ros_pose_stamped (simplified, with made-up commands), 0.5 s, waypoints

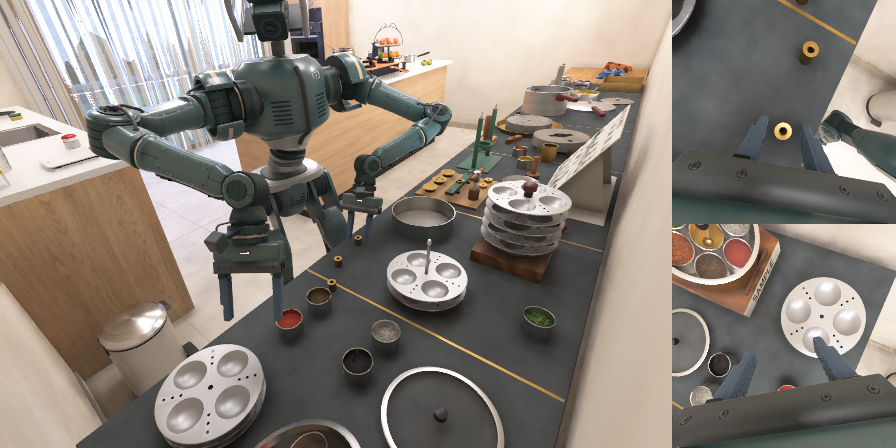R 576 -383 935, 37 -29 -88, -62 -78 0, 76. L 348 19 802, 21 -37 -91, -87 -50 0, 42. Base. Camera 1002 -474 1350, -72 46 -52, 57 82 -7
right_pose: {position: {x: 0.5758, y: -0.3827, z: 0.9347}, orientation: {x: 0.917, y: -0.319, z: 0.227, w: 0.077}}
right_gripper: {position: 0.0758}
left_pose: {position: {x: 0.3483, y: 0.0186, z: 0.8016}, orientation: {x: 0.846, y: -0.488, z: 0.186, w: 0.110}}
left_gripper: {position: 0.0419}
base: {forward: 0.0000, left: 0.0000, turn_left: 0.000}

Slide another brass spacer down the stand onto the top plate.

right_pose: {position: {x: 0.5755, y: -0.3824, z: 0.9341}, orientation: {x: 0.917, y: -0.319, z: 0.227, w: 0.077}}
left_pose: {position: {x: 0.3482, y: 0.0189, z: 0.7877}, orientation: {x: 0.845, y: -0.488, z: 0.187, w: 0.110}}
